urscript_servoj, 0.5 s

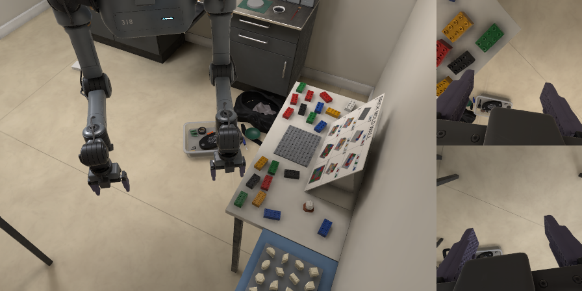R joints 7 0 -6 94 2 -101 4, 469 -206 171, 0 0 -100, 0 -100 0, 94. L joints 5 0 -5 95 1 -100 4, 462 211 163, 0 0 -100, 0 -100 0, 94. Torso joints 712. Base. Camera 1126 94 1193, -61 8 -79, 14 99 -1
servoj([0.1145, -0.0072, -0.1019, 1.6481, 0.0323, -1.7621, 0.0704]) # right
rq_move(0) # right
servoj([0.0935, -0.0053, -0.0861, 1.6498, 0.0094, -1.7450, 0.0768]) # left
rq_move(0) # left
set_torso([0.712])
set_base([0.000, 0.000, 0.0000])

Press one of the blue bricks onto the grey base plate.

servoj([0.1145, -0.0055, -0.1040, 1.6480, 0.0325, -1.7630, 0.0720]) # right
servoj([0.0916, -0.0064, -0.0846, 1.6518, 0.0092, -1.7438, 0.0757]) # left
set_base([0.003, 0.009, -0.0517])
